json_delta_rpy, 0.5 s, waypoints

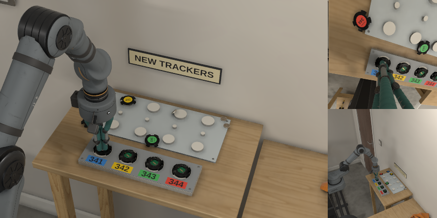R 564 9 30, 0 0 -100, 87 -50 0, 2. Base. Camera -305 -474 1104, 69 23 -69, 33 -94 1

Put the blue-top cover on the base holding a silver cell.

{"arm": {"position": {"x": 0.6, "y": -0.2, "z": 3.9}, "rotation": {"roll": 0.0, "pitch": 0.6, "yaw": 0.0}, "grip": 0.00}}
